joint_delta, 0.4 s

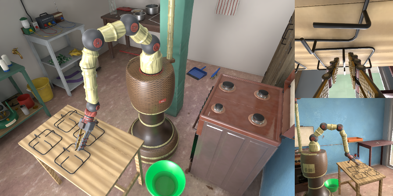R joints 77 43 41 87 -23 -36 5, 245 -640 682, 37 -59 -72, 85 53 0, 25. Torso joints 206. Base. Camera 1055 -500 1658, -69 30 -66, 44 90 -4

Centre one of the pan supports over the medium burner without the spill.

R498499499499504507497475 B500500500
